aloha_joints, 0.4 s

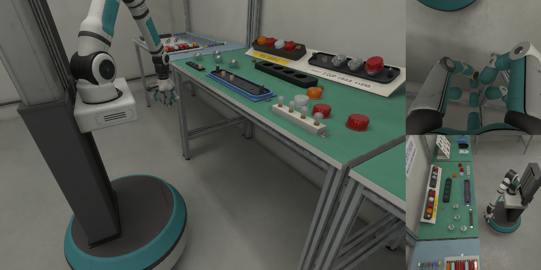R joints -43 30 126 0 24 -11, 361 284 646, 0 0 -100, 58 81 0, 22, tips 0 -13 140, 26 -8 109, 16 22 108, -8 15 150, -26 -8 108. Torso joints 496. Base. Camera 109 -882 1167, 31 79 -53, 92 -39 -6
[-0.755, 0.519, 2.195, 0.001, 0.424, -0.196, 0.14, 0.000, -0.013, 0.140, 0.026, -0.008, 0.109, 0.016, 0.022, 0.108, -0.008, 0.015, 0.150, -0.026, -0.008, 0.108, 0.496, 0.000, 0.000, 0.000]

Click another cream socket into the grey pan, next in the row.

[-0.756, 0.526, 2.194, 0.000, 0.421, -0.195, 0.12, 0.000, -0.012, 0.139, 0.026, -0.008, 0.109, 0.016, 0.021, 0.108, -0.007, 0.012, 0.149, -0.026, -0.008, 0.108, 0.538, 0.000, 0.000, 0.000]
